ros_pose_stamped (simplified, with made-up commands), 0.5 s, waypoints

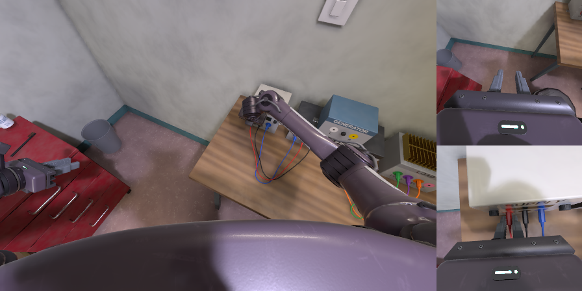R 645 -201 840, 42 -25 -87, -51 -86 1, 12. L 383 456 986, 65 -31 -70, -43 -90 1, 27. Base. Camera 121 -1 1477, 53 -3 -85, -6 -100 0
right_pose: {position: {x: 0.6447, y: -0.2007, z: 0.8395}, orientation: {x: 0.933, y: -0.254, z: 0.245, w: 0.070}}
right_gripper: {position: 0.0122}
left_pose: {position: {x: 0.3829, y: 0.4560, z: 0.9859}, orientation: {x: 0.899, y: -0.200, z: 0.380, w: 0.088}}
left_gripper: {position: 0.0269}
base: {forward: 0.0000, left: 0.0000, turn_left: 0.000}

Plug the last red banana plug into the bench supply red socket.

right_pose: {position: {x: 0.6515, y: -0.2064, z: 0.8417}, orientation: {x: 0.930, y: -0.255, z: 0.254, w: 0.073}}
right_gripper: {position: 0.0002}
left_pose: {position: {x: 0.3835, y: 0.4554, z: 0.9859}, orientation: {x: 0.899, y: -0.200, z: 0.380, w: 0.088}}
base: {forward: -0.0002, left: 0.0001, turn_left: 0.000}
